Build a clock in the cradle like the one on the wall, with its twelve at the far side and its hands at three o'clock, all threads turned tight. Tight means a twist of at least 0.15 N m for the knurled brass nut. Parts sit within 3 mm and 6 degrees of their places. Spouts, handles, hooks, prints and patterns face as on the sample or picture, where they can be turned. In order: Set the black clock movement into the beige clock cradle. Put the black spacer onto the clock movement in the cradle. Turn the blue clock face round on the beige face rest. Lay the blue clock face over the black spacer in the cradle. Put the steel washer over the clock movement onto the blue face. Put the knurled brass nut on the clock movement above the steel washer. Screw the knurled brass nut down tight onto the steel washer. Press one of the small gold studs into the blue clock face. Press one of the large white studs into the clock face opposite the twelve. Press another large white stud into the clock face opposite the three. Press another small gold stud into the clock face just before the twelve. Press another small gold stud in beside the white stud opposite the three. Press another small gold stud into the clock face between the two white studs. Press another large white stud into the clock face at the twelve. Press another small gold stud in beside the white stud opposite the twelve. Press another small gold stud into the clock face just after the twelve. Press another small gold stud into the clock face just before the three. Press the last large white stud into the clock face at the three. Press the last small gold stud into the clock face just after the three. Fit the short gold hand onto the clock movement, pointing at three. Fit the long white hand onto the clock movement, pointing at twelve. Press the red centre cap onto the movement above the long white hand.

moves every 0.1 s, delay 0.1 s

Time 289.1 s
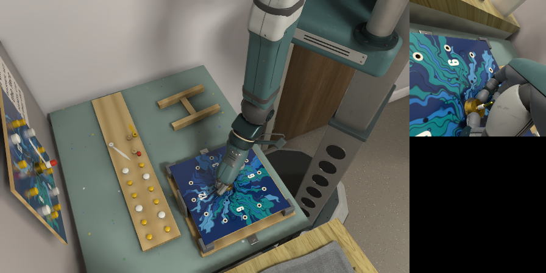C553 R514703358493600504443500418009t518529606i518564608m507543571e537562388

R500500501495512493500t500505498i501492497
R499501502489523488500t501506497i502491496m500501498
R499501502485528486500
R500501503483529487500t502508497i502490496
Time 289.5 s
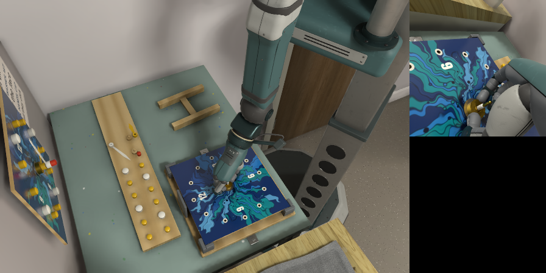C553 R514703357503600497430500429009t517530606i518564608m507544569e536562389

R501502503480528489500
R501502503480525490500t501507497i501492496m500500499
R501501501487516494500t500502499i500497499m500500499
R501500500497503499500t500499500i500501500m500500501
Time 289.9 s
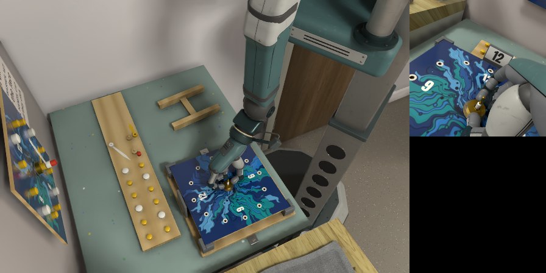C553 R515703357513593466407499463009t517530607i518564608m507544568e534567389

R501499498513484507500t500496500i500503500m500500501
R500499498525467513500t500495501i500504500
R500499498527460518500t500496500
R500499499523460519500t501505500i500495500m500499506
